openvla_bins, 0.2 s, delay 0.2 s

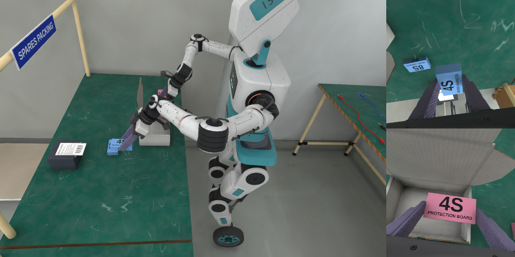R -191 -119 1350, -58 63 51, -6 -66 75, 109. L -296 62 1052, -65 60 47, 7 66 -75, 48. Base. Camera 927, 10 -75 -65

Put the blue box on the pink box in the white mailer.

127 135 122 128 128 128 213 128 128 128 128 128 128 91 128 128 128
